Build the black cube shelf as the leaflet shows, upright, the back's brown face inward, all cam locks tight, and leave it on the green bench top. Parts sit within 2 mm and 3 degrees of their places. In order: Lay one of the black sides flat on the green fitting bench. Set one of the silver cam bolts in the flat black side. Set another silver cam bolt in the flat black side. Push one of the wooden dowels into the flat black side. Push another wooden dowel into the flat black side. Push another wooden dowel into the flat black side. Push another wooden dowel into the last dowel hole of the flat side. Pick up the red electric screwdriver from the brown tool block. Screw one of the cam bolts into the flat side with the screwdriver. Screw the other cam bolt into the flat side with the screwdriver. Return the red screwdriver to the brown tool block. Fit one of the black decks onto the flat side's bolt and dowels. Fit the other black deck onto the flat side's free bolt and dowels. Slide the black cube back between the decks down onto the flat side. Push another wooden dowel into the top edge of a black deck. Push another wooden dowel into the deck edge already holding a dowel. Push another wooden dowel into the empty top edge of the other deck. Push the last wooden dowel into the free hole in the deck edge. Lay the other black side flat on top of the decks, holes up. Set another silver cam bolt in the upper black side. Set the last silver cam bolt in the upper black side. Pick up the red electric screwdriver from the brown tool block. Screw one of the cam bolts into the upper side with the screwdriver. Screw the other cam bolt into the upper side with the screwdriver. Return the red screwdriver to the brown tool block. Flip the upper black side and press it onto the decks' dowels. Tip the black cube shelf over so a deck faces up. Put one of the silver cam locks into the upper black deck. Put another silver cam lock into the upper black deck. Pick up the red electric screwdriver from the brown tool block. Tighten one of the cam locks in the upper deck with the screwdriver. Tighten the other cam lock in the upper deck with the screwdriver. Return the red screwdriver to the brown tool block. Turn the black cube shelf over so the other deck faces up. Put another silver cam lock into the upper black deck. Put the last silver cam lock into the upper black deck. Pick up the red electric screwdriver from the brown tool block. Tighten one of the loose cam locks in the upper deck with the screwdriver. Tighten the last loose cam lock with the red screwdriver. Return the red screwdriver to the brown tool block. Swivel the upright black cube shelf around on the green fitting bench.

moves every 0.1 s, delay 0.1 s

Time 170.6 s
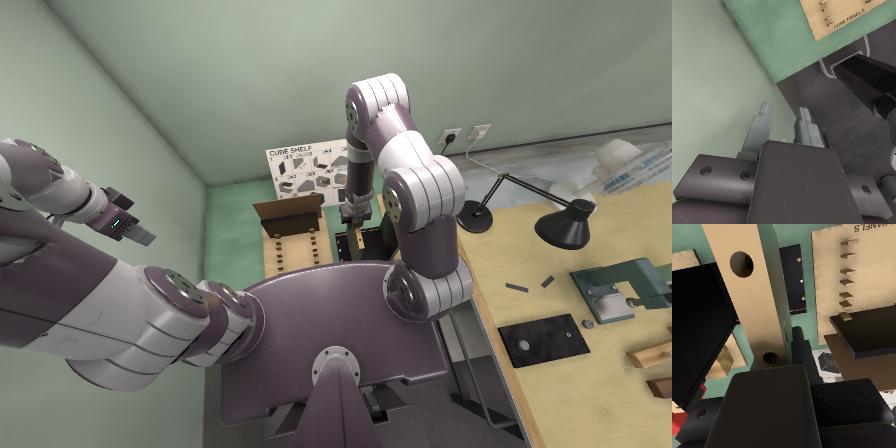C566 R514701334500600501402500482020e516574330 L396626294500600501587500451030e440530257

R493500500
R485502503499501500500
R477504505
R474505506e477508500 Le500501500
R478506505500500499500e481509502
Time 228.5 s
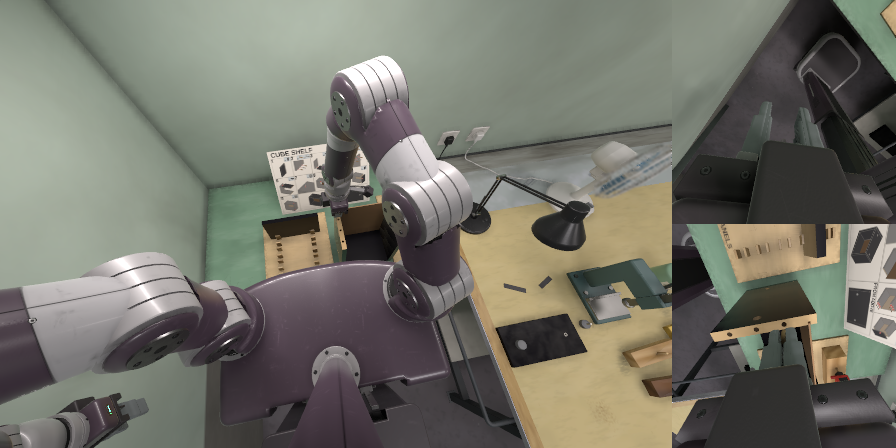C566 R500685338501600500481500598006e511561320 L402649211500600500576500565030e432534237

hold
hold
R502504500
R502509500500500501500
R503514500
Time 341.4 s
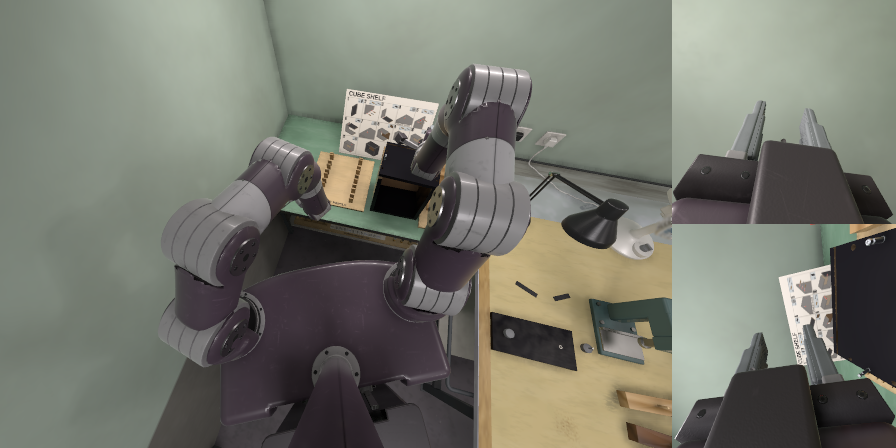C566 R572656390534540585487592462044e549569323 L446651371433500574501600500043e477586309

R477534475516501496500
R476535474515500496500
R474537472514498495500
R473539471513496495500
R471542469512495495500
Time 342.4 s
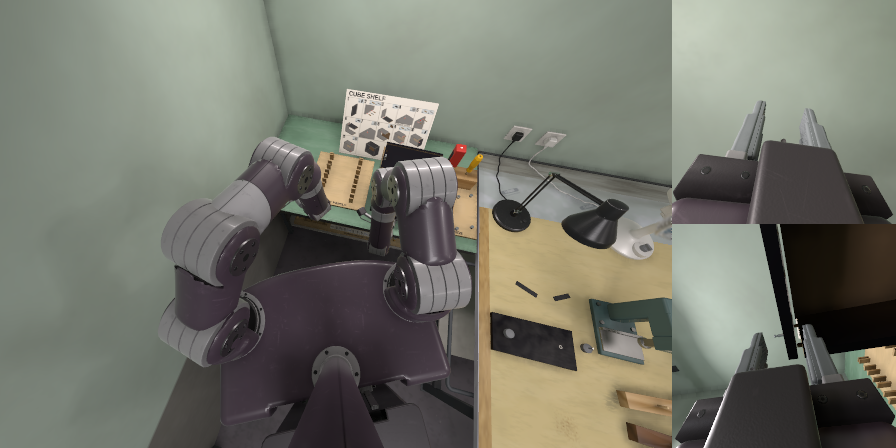C566 R551693370529499596500600501044e534625319 L447652371433500574501600500043e477587309

R502500506
hold
hold
R500499500
R502499505500499500500
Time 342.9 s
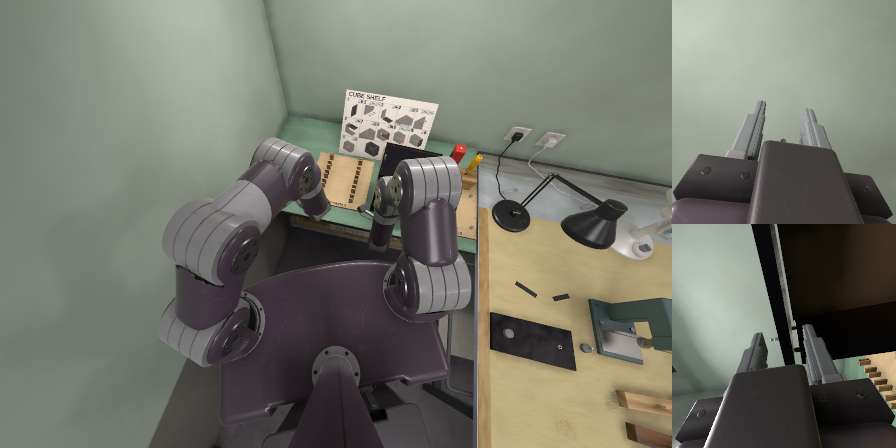C566 R551693373528500596500600500044e534625320 L447652371433500574501600500043e477587309

R504498511
R506498521501498501500
R508498528
R510498532
R509499531
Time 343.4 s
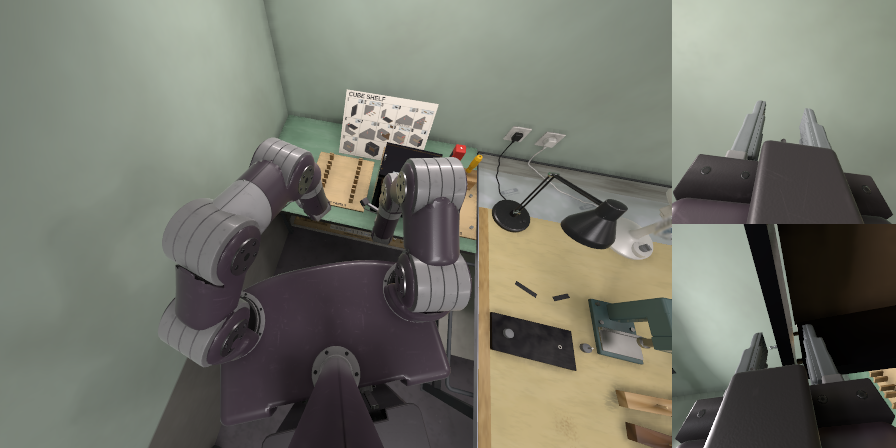C566 R554693384526499596499600501044e540625323 L446652371433500574501600500043e477587309

R507499524
R504498516
R501498508
hold
hold
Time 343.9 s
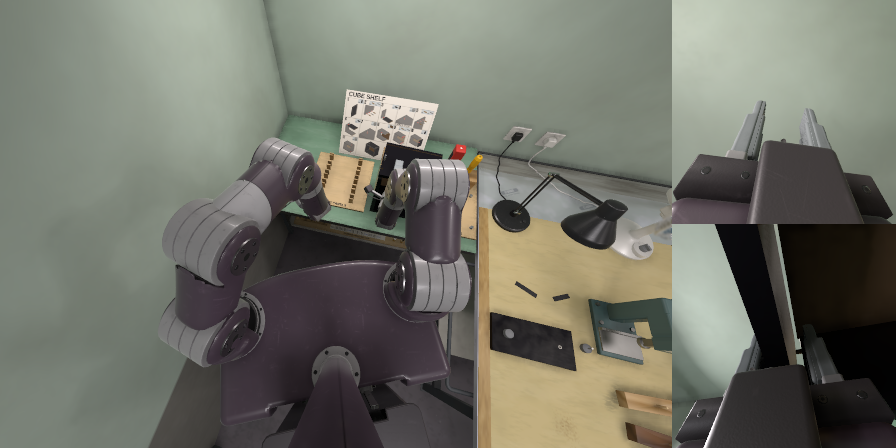C566 R557693394526499596499600501044e541626325 L446652371433500574501600500043e477587309

R500499499499500500460
R500499499500500500460
R499498499500500500460
R499499498500500500480
hold
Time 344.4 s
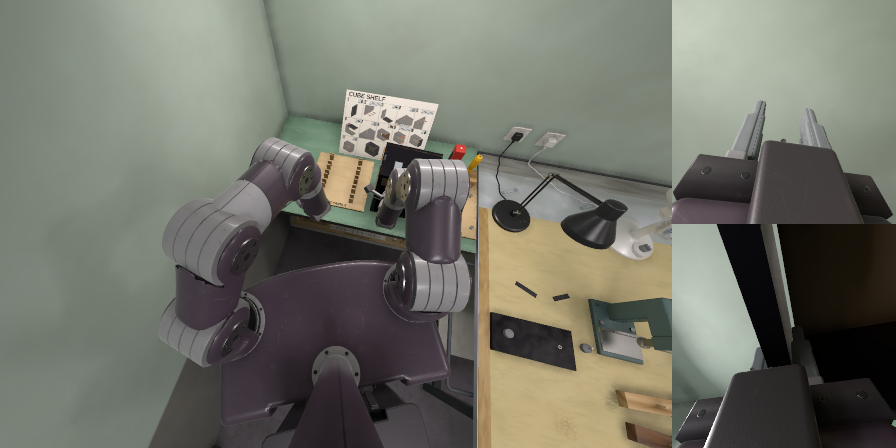C566 R557693394526500596499600500020e542625326 L446652371433500574501600500043e477587309

hold
hold
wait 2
R499492499500500499500
R499484499499500496500
R500478499497500485500
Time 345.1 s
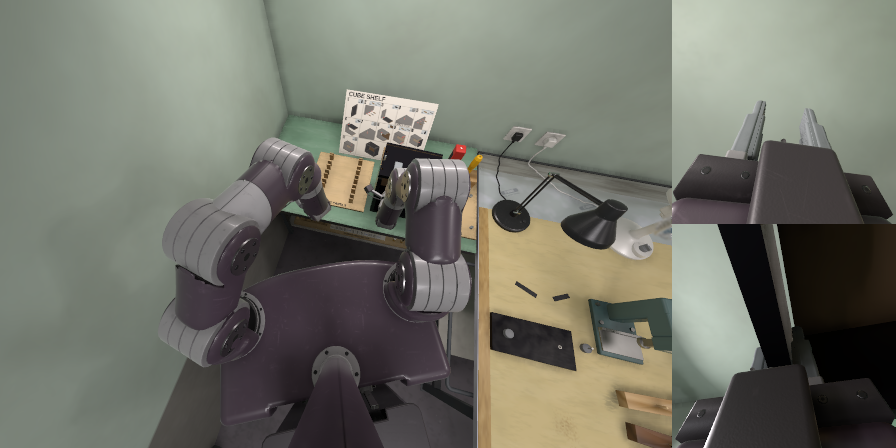C566 R557691394526501597500600499020e542622325 L446652371433500574501600500043e477587309

R501478498494500474500
R503479498492500468500
R504481499492500466500
R506483499492500466500
R508484497492501467500
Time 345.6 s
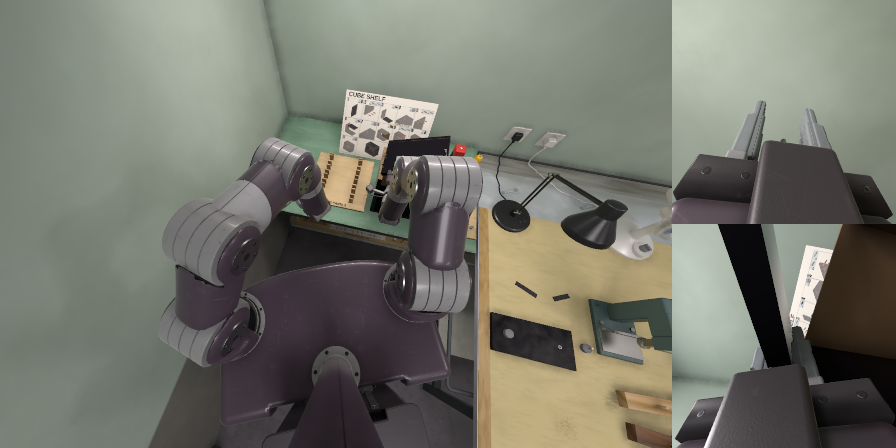C566 R559682393526500597548587487020e544613326 L446652371433500574501600500043e477587309

R509486496491501468500
R510488496491501467500
R511490496492500467500
R512492496492500467500
R513494496492501468500
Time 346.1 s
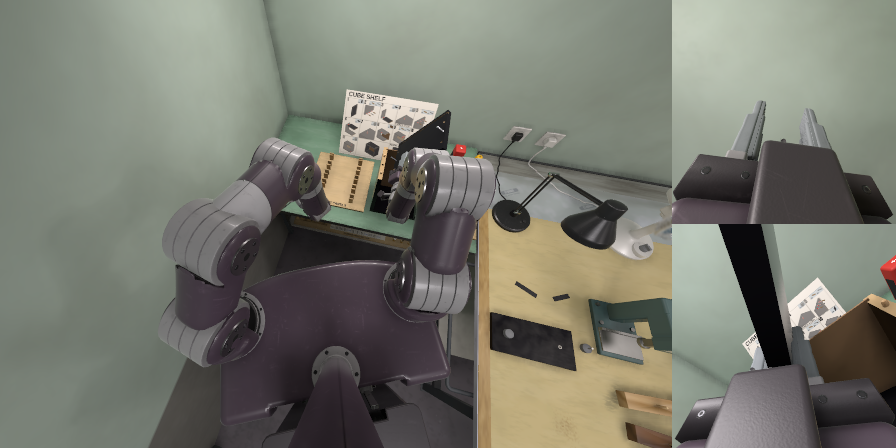C566 R564677392525500597588540477020e549608325 L446652371433500574501600500043e477587309

R514496496492502468500
R514496495492502468500
R513496495492501468500
R513495495492501468500
R513494496492501468500
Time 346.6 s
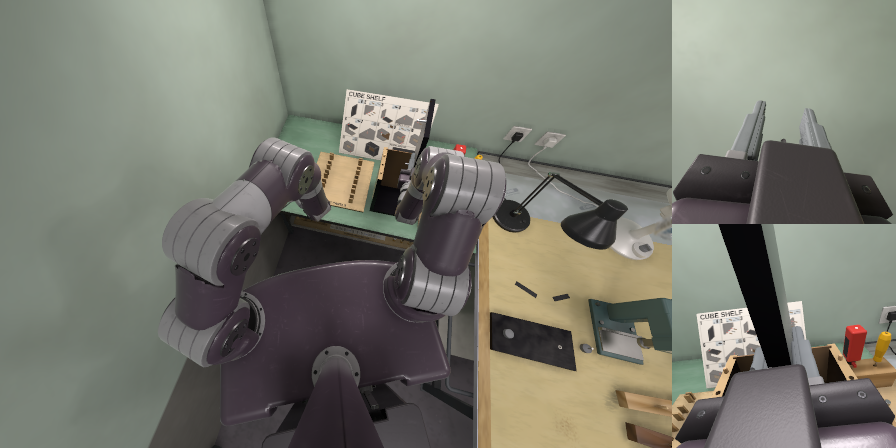C566 R572676391526500597595480475020e555607324 L446652371433500574501600500043e476587309

R513495496492501468500
R513498496492501468500
R511500497492501468500
R510502497491501468500
R508505497492501468500
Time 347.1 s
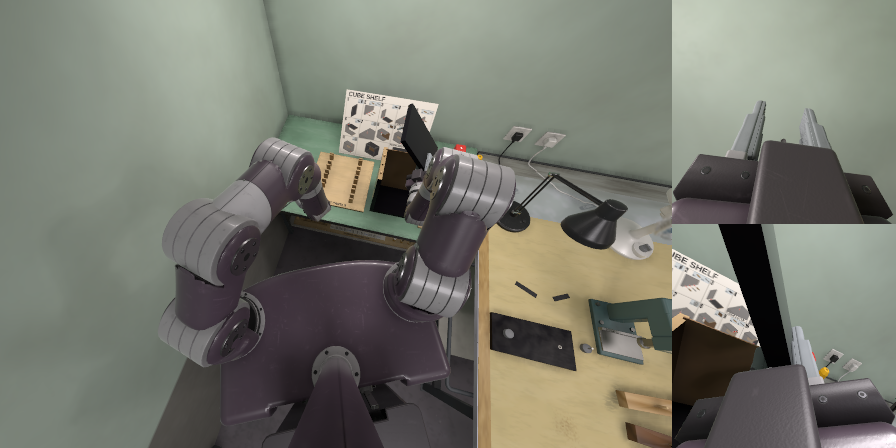C566 R578675390526500597565426482020e560608323 L446652371433500574501600500043e476587309

R507507498492501468500
R506509498492501468500
R504510498492501470500
R501510498494500476500
R500506499496500484500
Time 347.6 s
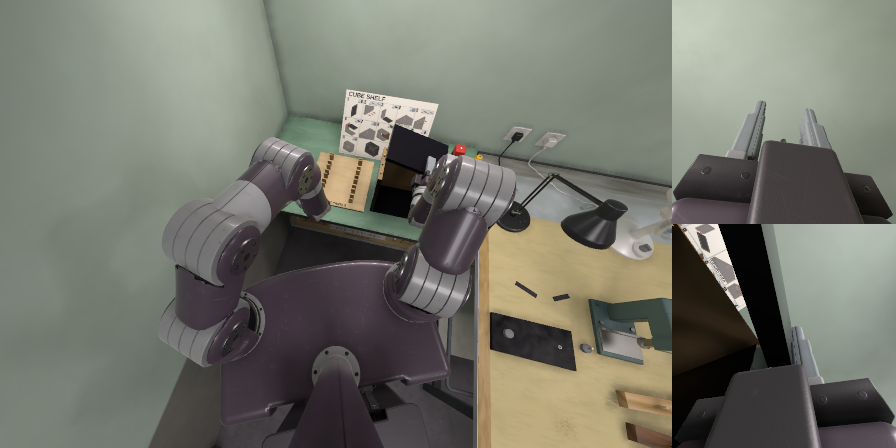C566 R582681389527500596512401497020e562614322 L446652371433500574501600500043e476587309

R500501499499500492500
hold
R499498498501500500500
hold
hold
R496502497500498500500
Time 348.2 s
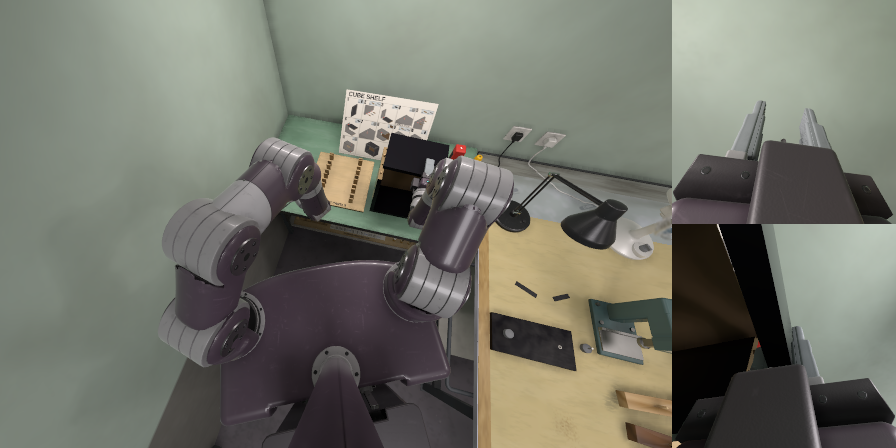C566 R582683390527500596501400499020e563615322 L446652371433500574501600500043e476587309

R492506496499497499500
R492509496500497499500
R494509497500498500500
R496508497500499500500
R498506498
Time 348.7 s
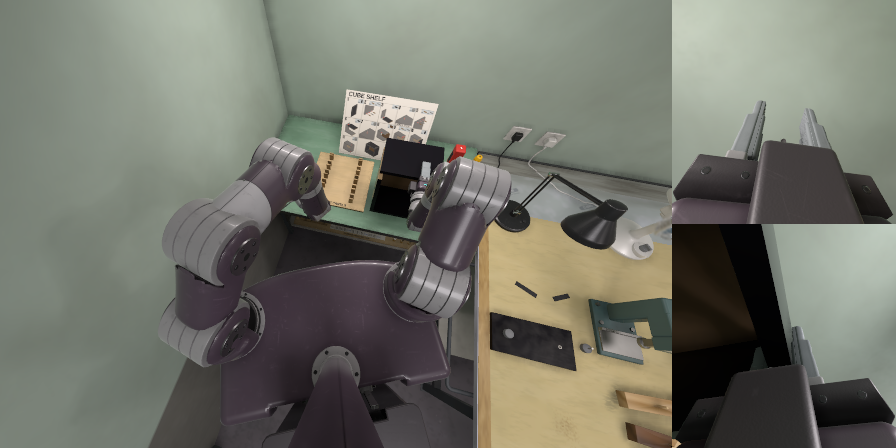C566 R580687389523501597500400501020e563619322 L446652371433500574501600500043e476587309

R499506498
R499505498
R499502498
hold
hold
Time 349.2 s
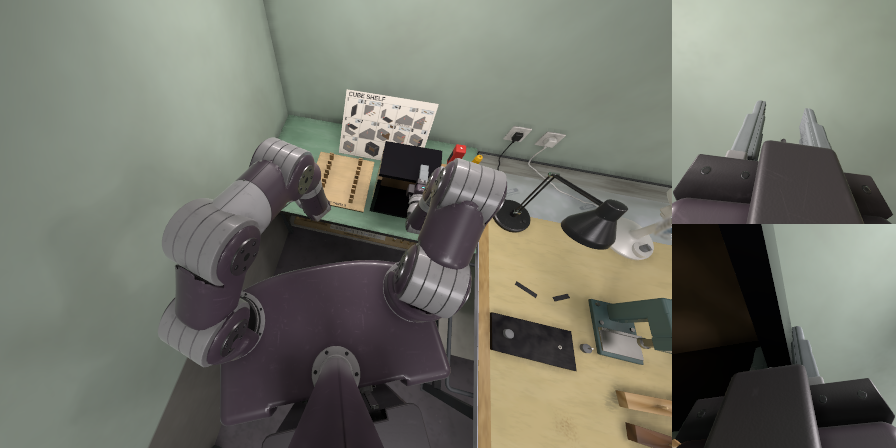C566 R579691389523501597500400501020e563622322 L446652370433500574501600500043e476587309

hold
R499502497
R499506497
R499508498
R499506497
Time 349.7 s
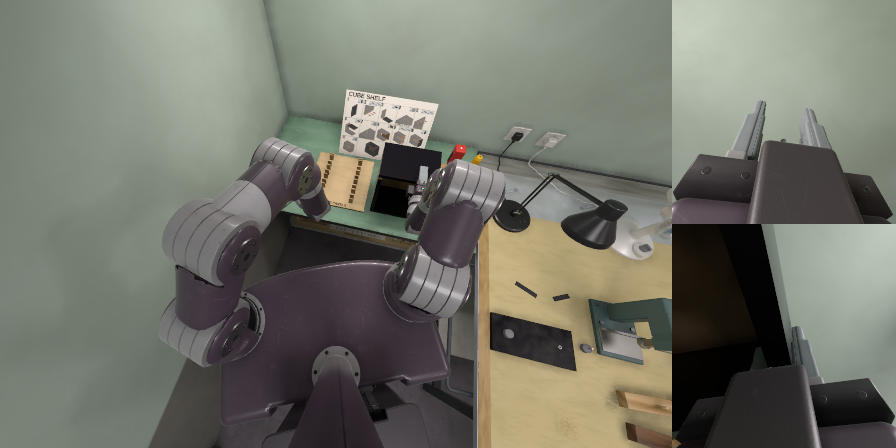C566 R580693389523501597500400501020e563625322 L446652370433500574501600500043e476587309

R499503497
hold
hold
hold
R498499498
R498498498499499499524
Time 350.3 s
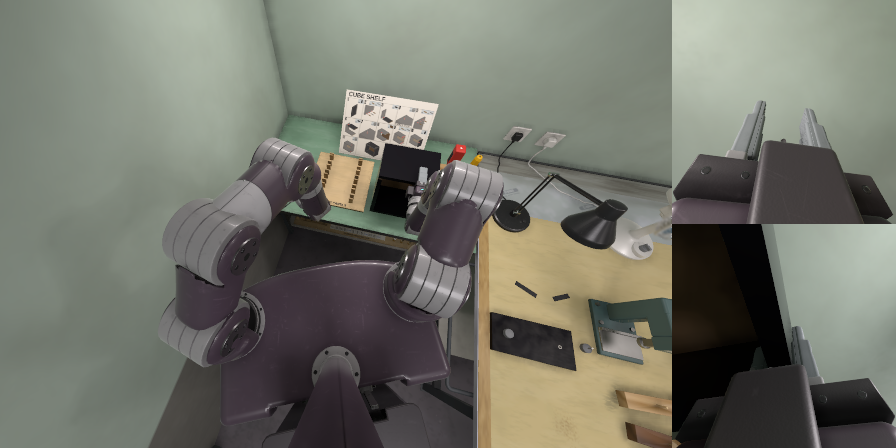C566 R580694389523501597500400501020e563625322 L446652371433500574501600500043e476587309

hold
hold
R499498498
R499498497
R498498491
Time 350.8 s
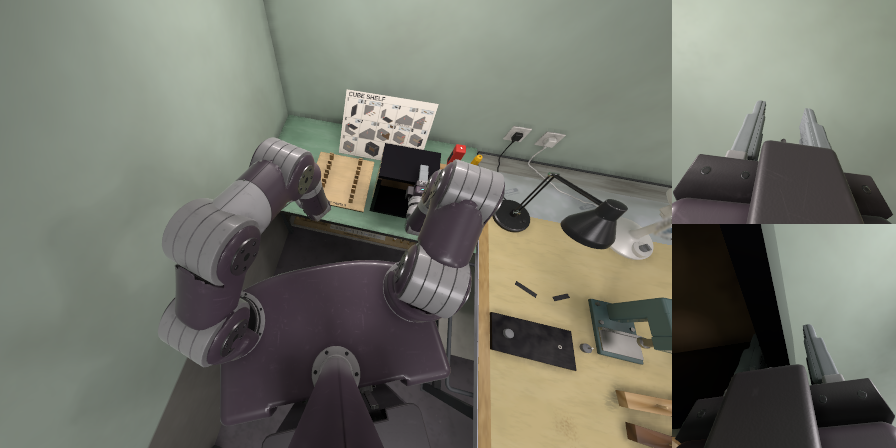C566 R579693388522501598499400502044e563625322 L446652371433500574501600500043e476587309

R496498483
R492498469
R489499458
R488497452
R488493456
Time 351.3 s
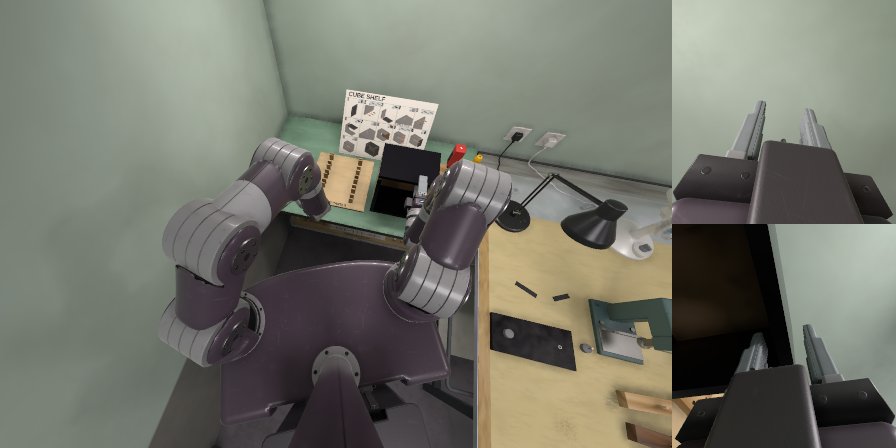C566 R576693372522502598499400502044e564623317 L446652371433500574501600500043e476587309

R490477480497499500500
R492461507493498500500
R493456522490497501500
R493458525487498502460
R495461523485499503460
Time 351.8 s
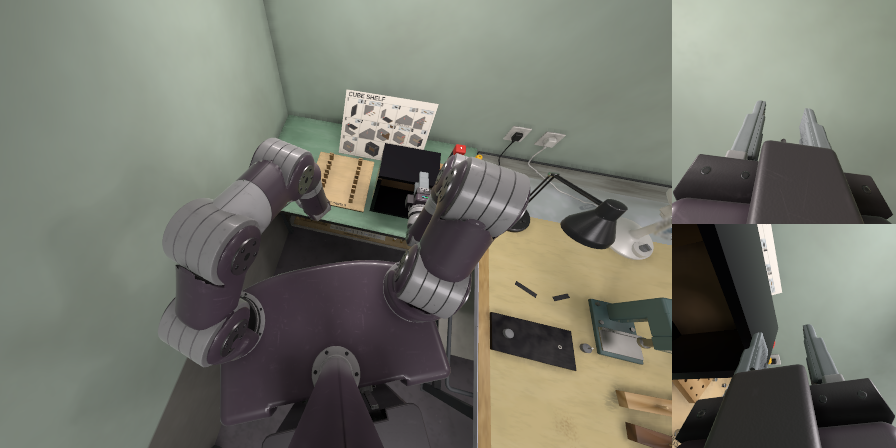C566 R572676373519517597501401517043e561598317 L446652371433500574501600500043e476587309

R496463521484500504460
R496465520483500504488
R496466520482501505500
R495469520481502506500
R492472521481502506500
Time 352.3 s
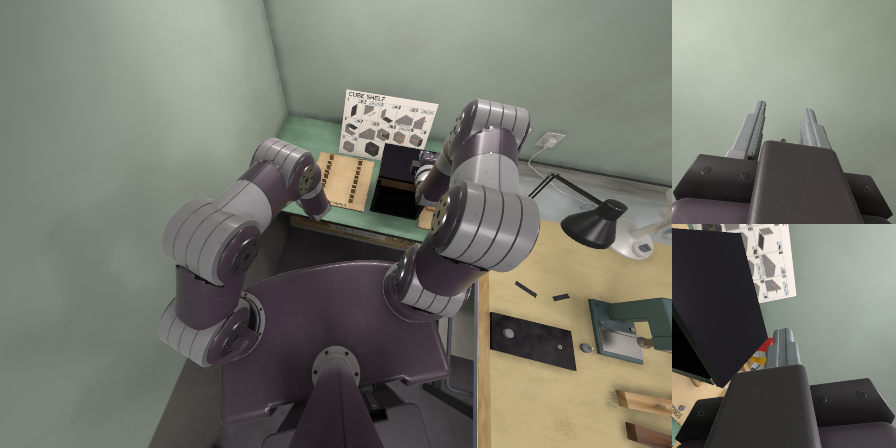C566 R570659385518547586509412546000e553566313 L446652371433500574501600500043e476587309

R488476523480501507500
R485481526479500507500
R482489528479499507500
R479496527479499507500
R479503521482499506500e495499527
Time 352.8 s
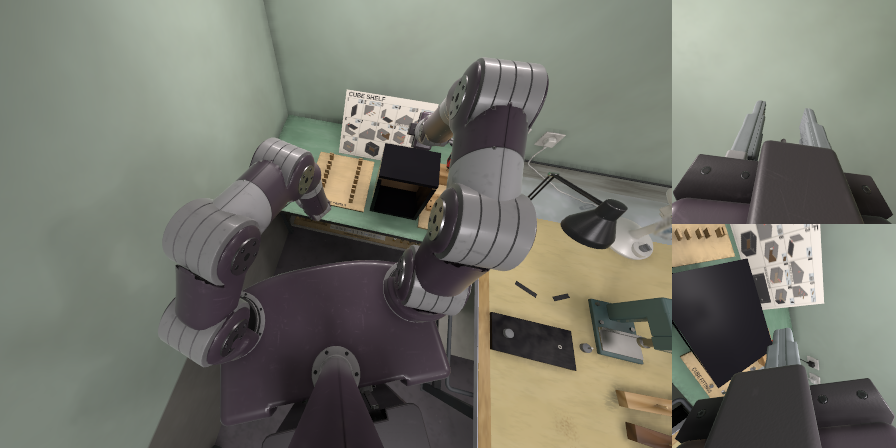C566 R562652399511577563518436575000e548556315 L446652371433500574501600500043e477587309

R481508514485498504500e496500530
R482511511486498503500
R481515509485498503500
R477530500479499504500
R476545492473500504500
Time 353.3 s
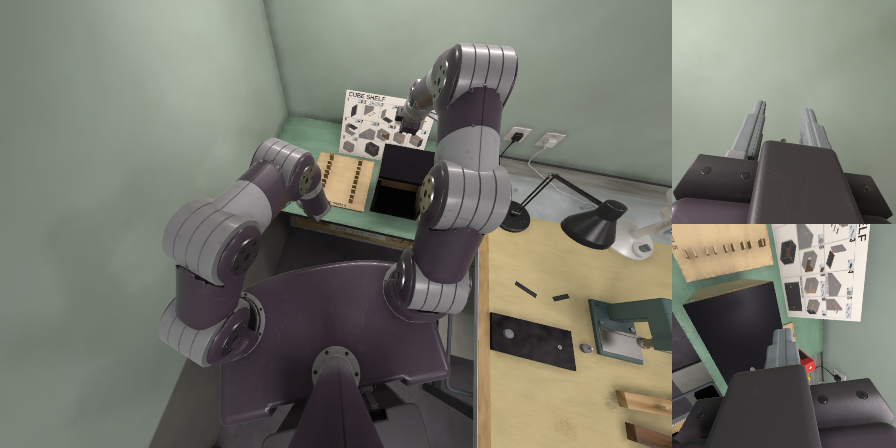C566 R552661404504593536520464591000e546563330 L446652371433500574501600500043e477587309

R478549486473500504500
R483543485477500503500
R488530487484500501500
R493517490491500500500
R496506494
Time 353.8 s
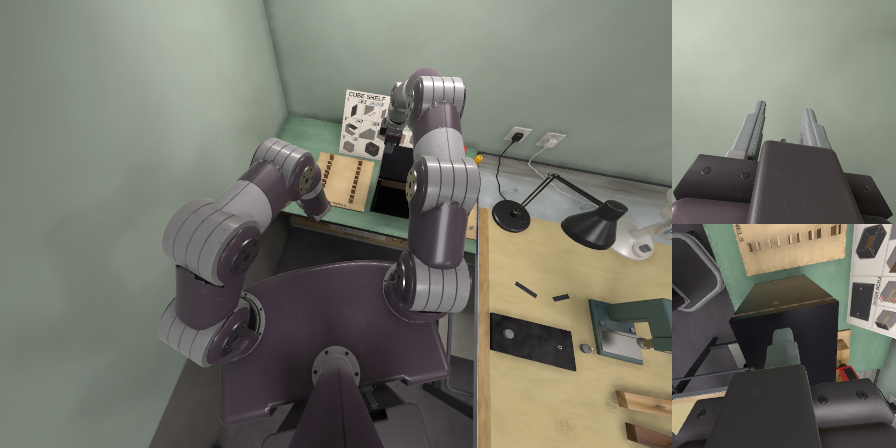C566 R545681398501600500521499598000e543582340 L446652370433500574501600500043e477587308

R498501496
hold
hold
R499505499500501501500
R499513497
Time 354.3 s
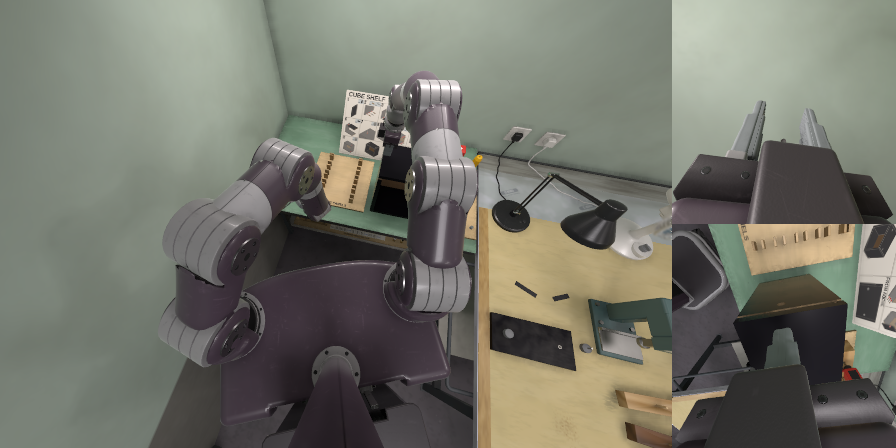C566 R545682398500600500521500598000e543583342 L447652371433500574501600500043e477587309

R498519494500501500500
R498521493500502500500
R498516495
R499510498
R499506499
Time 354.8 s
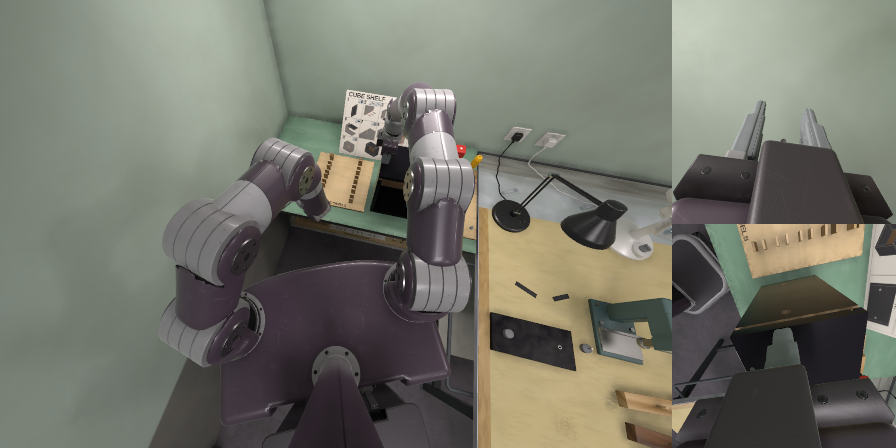C566 R544691396499600500523501597000e543589343 L446652370433500574501600500043e477587309

R499505499
R499506498
R499509498
R500511498
R500512498
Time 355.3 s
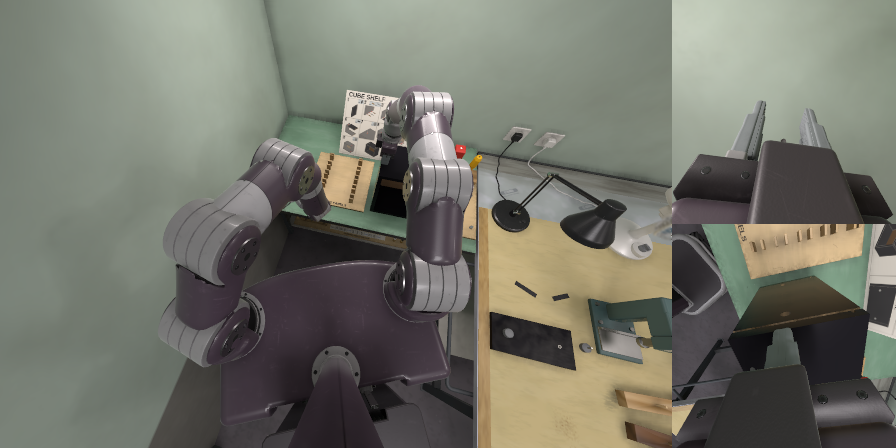C566 R544692397500600500523500597000e543590344 L447652371433500574501600500043e477587310

R500512498
R500512498
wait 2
R500504498
R502497498
R510488496
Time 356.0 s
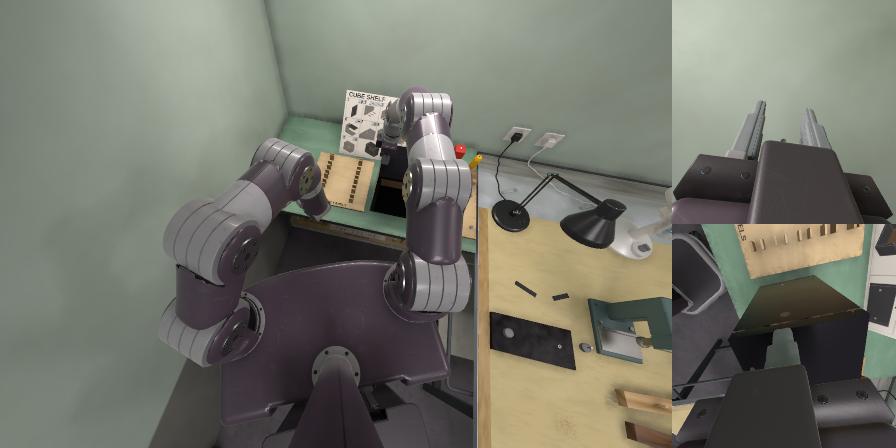C566 R544692397500600500523500597000e543590344 L447652371433500574501600500043e477587310

R522480493
R538483487
R551492483
R557499483
R559500485
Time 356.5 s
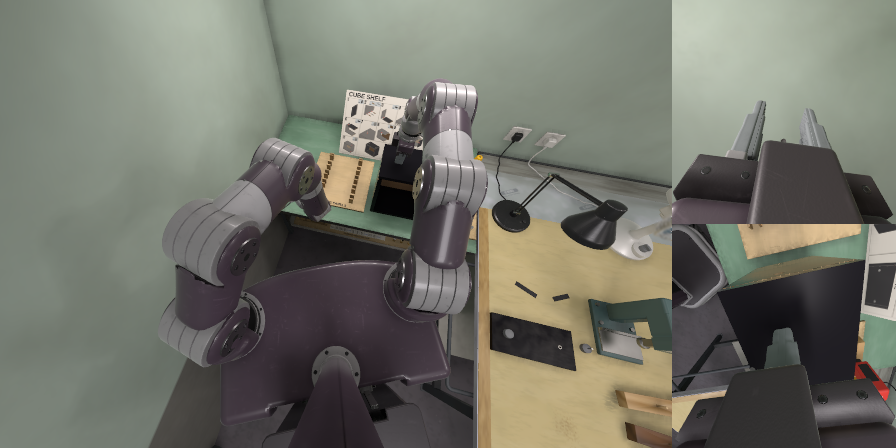C566 R562687392499600500523500597000e556583340 L447652370433500574501600500043e477587309

R558500486
R555500486
R542505488
R528510491
R513512494
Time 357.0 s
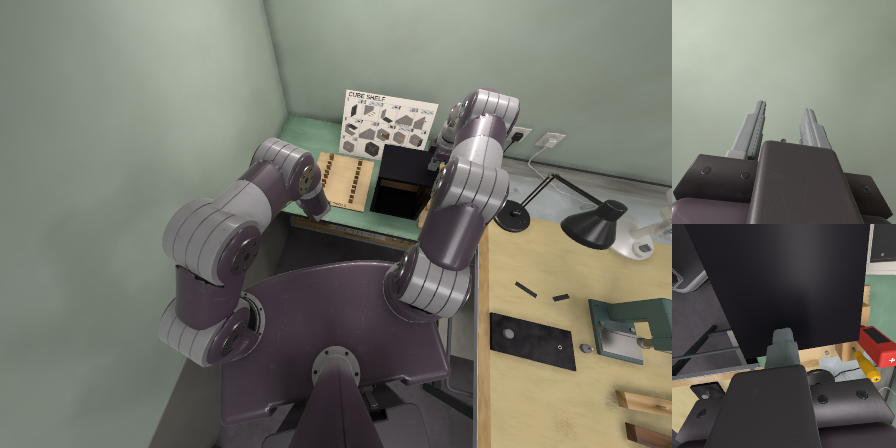C566 R589689386498600500523500597000e570587336 L446652370433500574501600500043e476587309

R503509498
R499507499
R499506499500500499500
R499509499
R498511499
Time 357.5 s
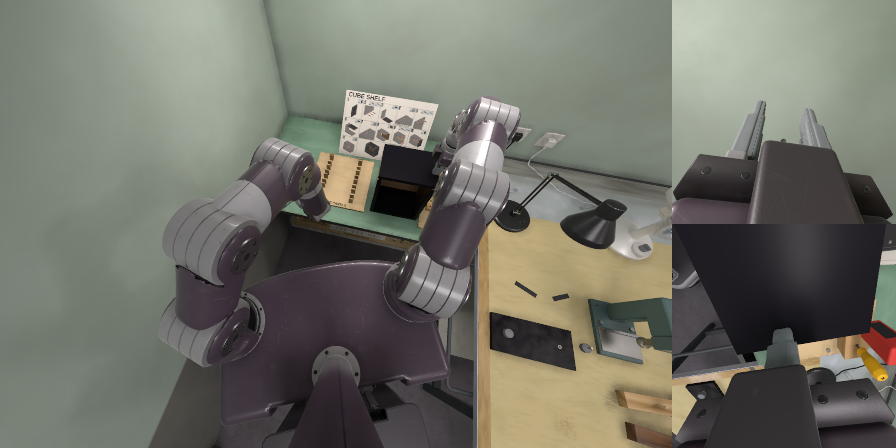C566 R592692386500600500523500597000e571590337 L446652371433500574501600500043e477587310

R498513499
R498515499
R498515499
hold
hold
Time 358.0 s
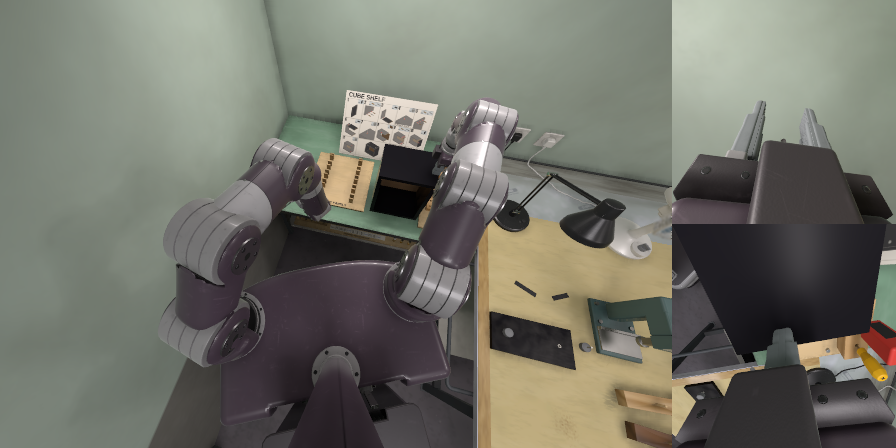C566 R592693387500600500523500597000e572591339 L447652371433500574501600500043e477587311

R498516499
R498517499
R498518499
R498519500
hold
hold
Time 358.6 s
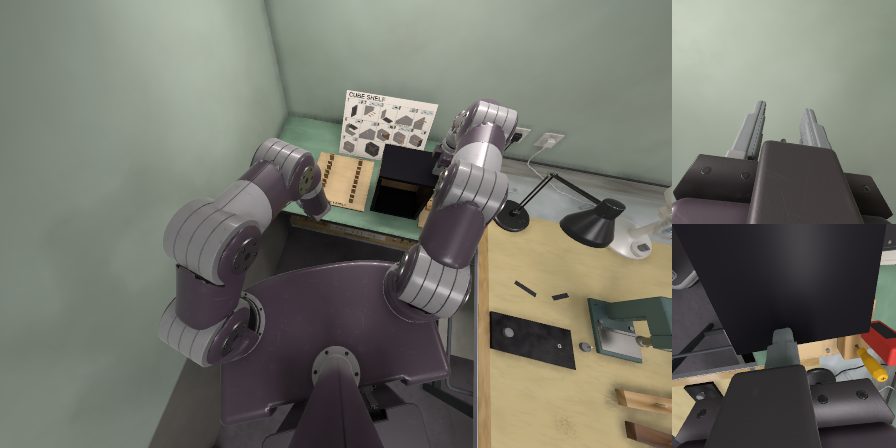C566 R593693387499600501523500597000e572592339 L447652372433500574501600501043e477587311

hold
R497521500
R497522500
hold
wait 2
R497514499
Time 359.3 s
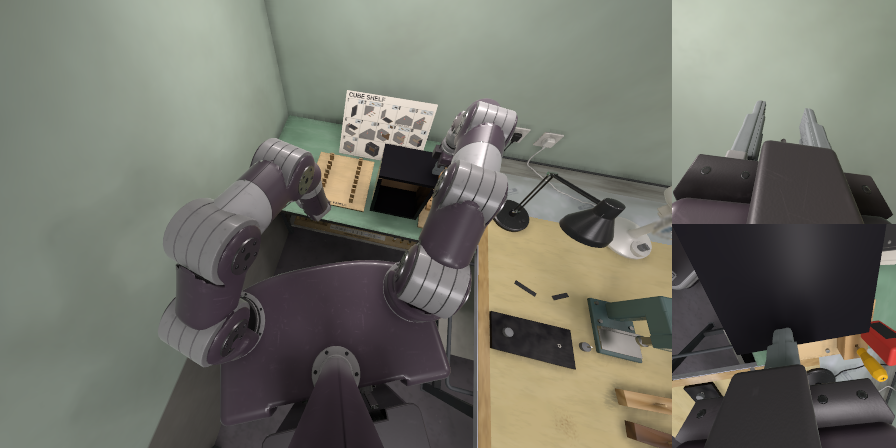C566 R593693388499600501523499597000e572592340 L447652372433500574501600501043e477587312

R497506500
R496493500
R490481501
R472479505
R452486508
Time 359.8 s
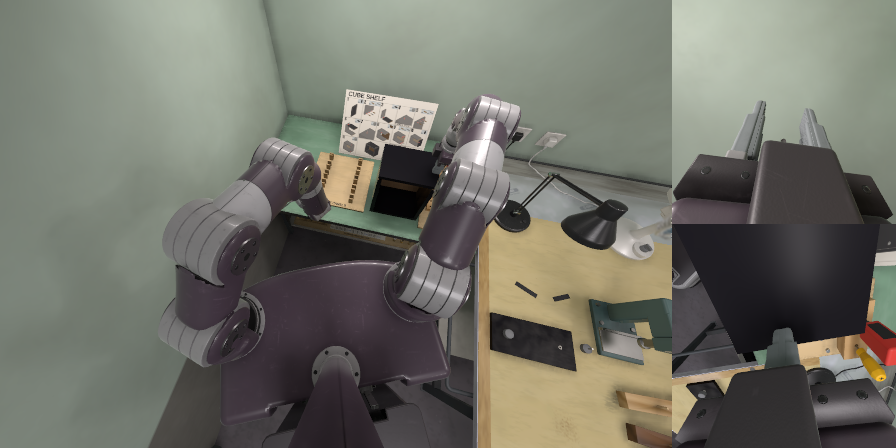C566 R589689386500600500523500597000e567585336 L446652371433500574500600500043e476587308

R442495510
R440498513
R439500515
R441501514
R446503512
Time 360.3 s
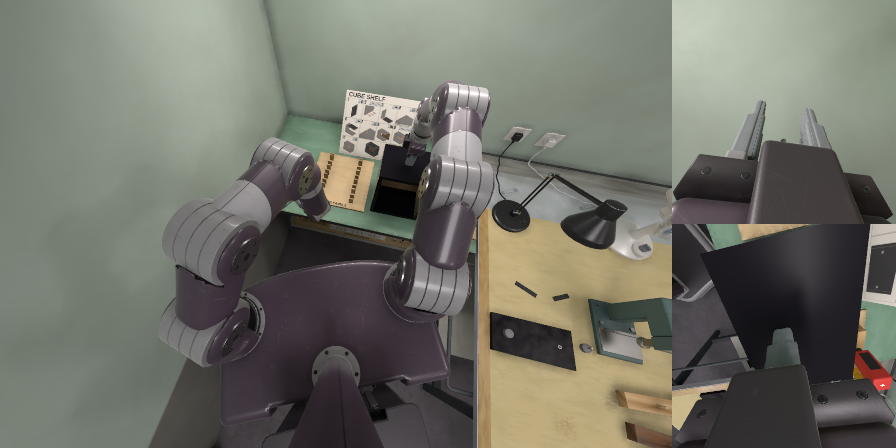C566 R559687393500600500523500597000e550584341 L446652371433500574501600500043e477587309

R455506509
R473511504
R490514500
R499512499
R500508499
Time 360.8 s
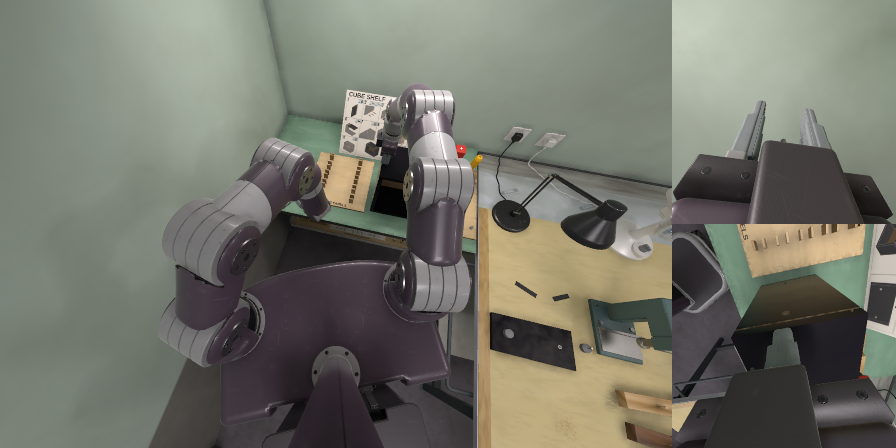C566 R544692396500600499523501597000e543590343 L447652370433500574501600500043e477587309

R500508499
R500511499
R500513499
R500514499
R501514499
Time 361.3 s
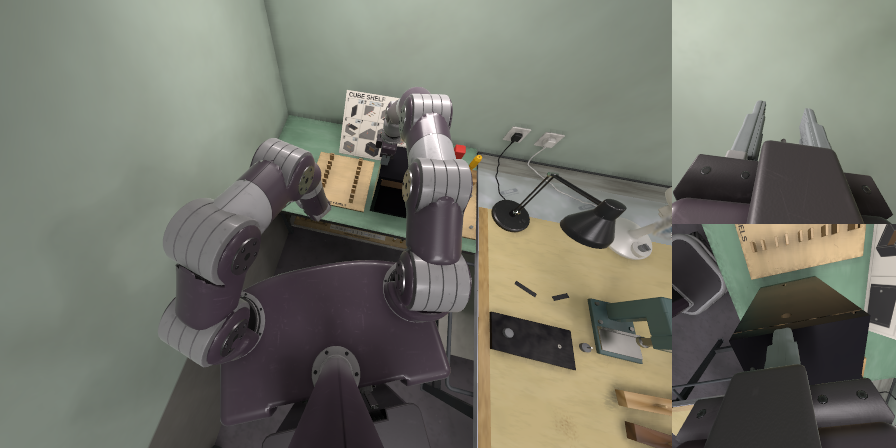C566 R544693398500600500523500597000e543592345 L447652371433500574501600500043e477587311

hold
hold
R501516499
R501517499
R501518499
R501519499
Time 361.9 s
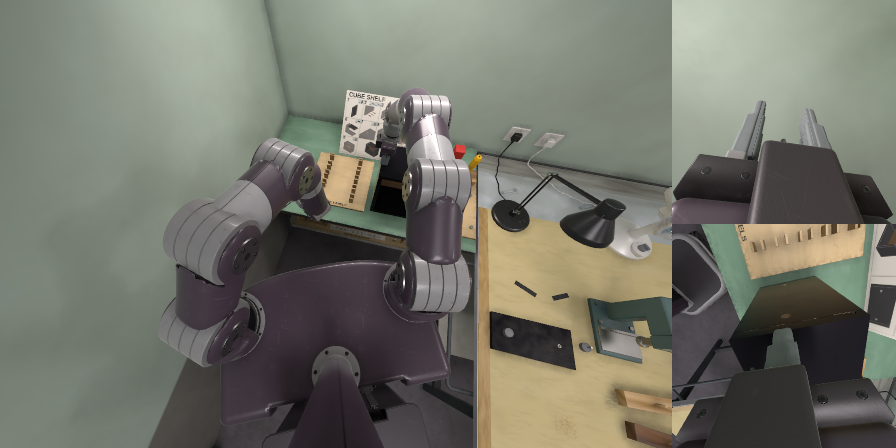C566 R544693399500600500523500597000e543592346 L447652372433500574501600501043e477587311

hold
hold
hold
R501521499
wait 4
R502514498
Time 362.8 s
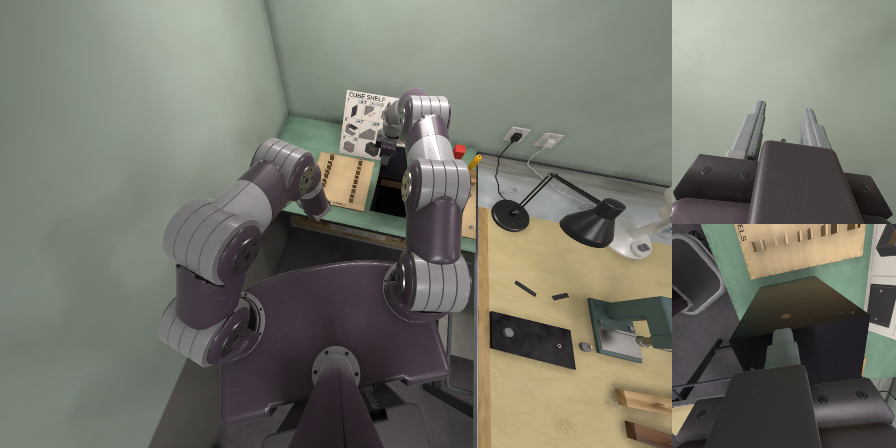C566 R544693399501600500523500597000e543593346 L447652372433500574501600501043e477587312

R502505498
R503492498
R507480497
R525478492
R544487485
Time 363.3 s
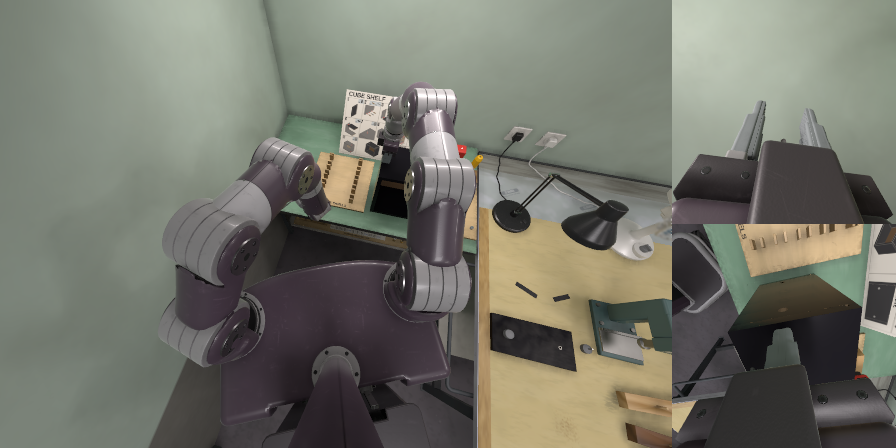C566 R549688395500600500523500597000e545585341 L447652370433500574501600500043e477587308

R556495483
R559498484
R560500485
R559501485
R553503485
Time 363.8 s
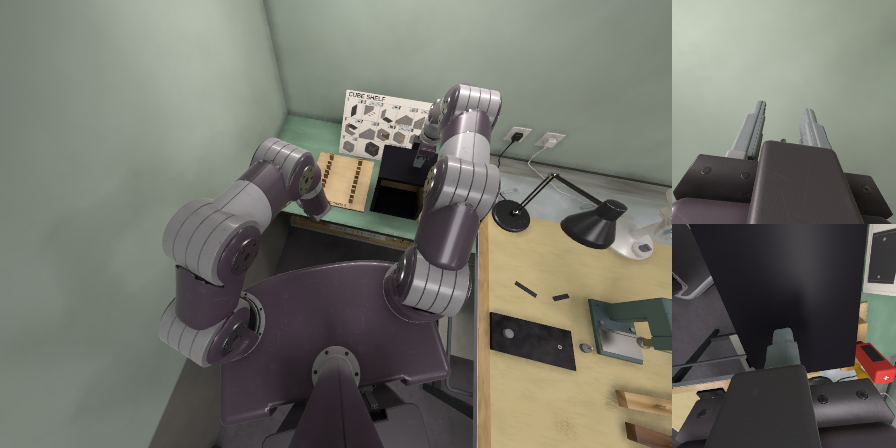C566 R579687388499600500523500597000e563584337 L446652371433500574501600500043e476587309

R544506487
R526510492
R509514496
R499512499
R498508500
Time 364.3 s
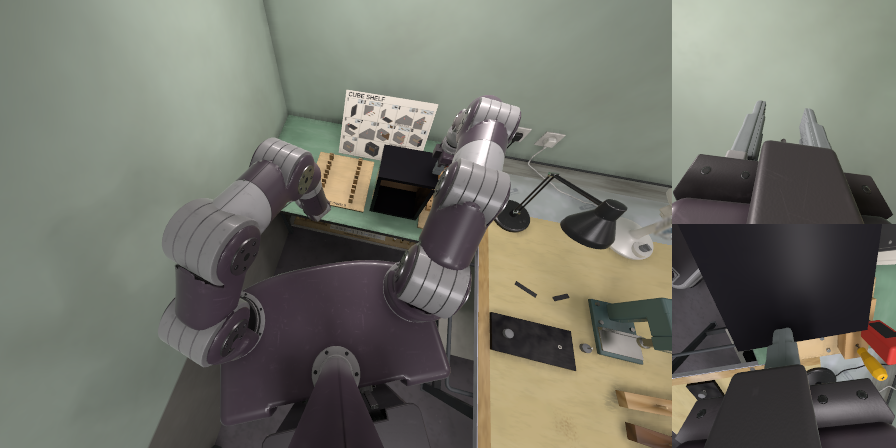C566 R591693385499600500523501597000e570590337 L446652371433500574501600500043e476587309

R498506499
R499509499
R499512499
R499514499
hold
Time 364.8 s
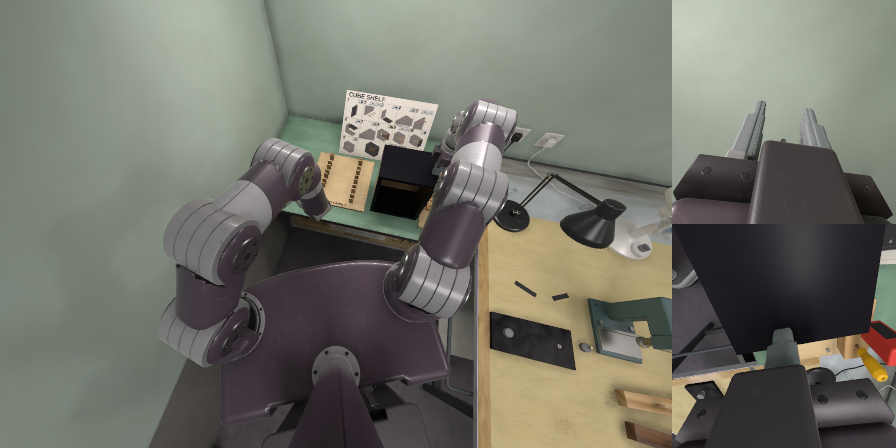C566 R592693387500600500523500597000e572592339 L447652371433500574501600500043e477587311

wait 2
R498515499
R498517499
R498519499
R498520499
hold
